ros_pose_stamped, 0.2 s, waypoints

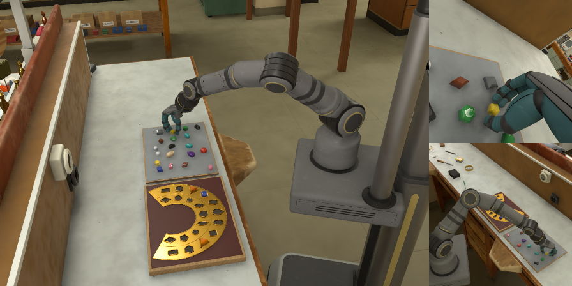R 597 -47 12, 0 0 -100, 90 -43 0, 24, tips 13 21 105, 20 58 106, 5 58 105. Base. Camera 155 1106 808, 20 -79 -57, -97 -23 -3
pose: {position: {x: 0.5969, y: -0.0474, z: 0.0124}, orientation: {x: 0.847, y: 0.532, z: 0.000, w: 0.000}}
gripper: {position: 0.0242}
thumb: {thumb_x: 0.0128, thumb_y: 0.0209, thumb_z: 0.1047}
index: {index_x: 0.0200, index_y: 0.0576, index_z: 0.1056}
middle: {middle_x: 0.0052, middle_y: 0.0577, middle_z: 0.1052}
base: {forward: 0.0000, left: 0.0000, turn_left: 0.000}

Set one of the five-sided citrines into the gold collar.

pose: {position: {x: 0.5970, y: -0.0474, z: 0.0108}, orientation: {x: 0.846, y: 0.532, z: 0.000, w: 0.000}}
gripper: {position: 0.0140}
thumb: {thumb_x: 0.0128, thumb_y: 0.0259, thumb_z: 0.1046}
index: {index_x: 0.0200, index_y: 0.0515, index_z: 0.1057}
middle: {middle_x: 0.0052, middle_y: 0.0525, middle_z: 0.1052}
base: {forward: 0.0001, left: -0.0001, turn_left: 0.000}
